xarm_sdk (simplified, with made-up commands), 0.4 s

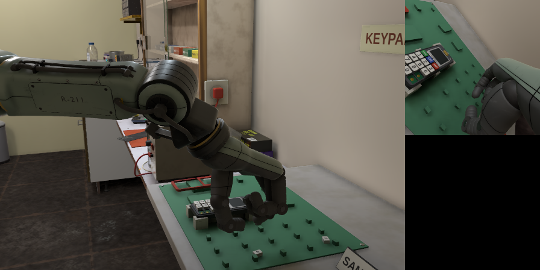R 515 -39 37, 9 -13 -99, 90 43 3, 7, tips 22 38 128, 24 76 130, 8 52 89, -13 48 80. Base. Camera 397 -592 342, 7 96 -26, 100 -8 -1
arm.set_servo_cartesian([514.8, -39.0, 36.7, 178.5, 9.2, 115.2])
arm.set_gripper_position(53)
arm.move_thumb(22.3, 37.6, 128.5)
arm.move_index(23.8, 75.6, 130.4)
arm.move_middle(8.2, 52.1, 89.3)
arm.move_ring(-13.3, 48.3, 79.6)
base.move(0.0, 0.0, 0.0)

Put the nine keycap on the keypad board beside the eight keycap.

arm.set_servo_cartesian([523.9, -61.6, 27.5, 178.3, 11.4, 101.9])
arm.move_thumb(22.3, 38.2, 128.4)
arm.move_index(23.8, 75.6, 130.3)
arm.move_middle(7.8, 52.1, 89.3)
arm.move_ring(-13.3, 48.1, 79.5)
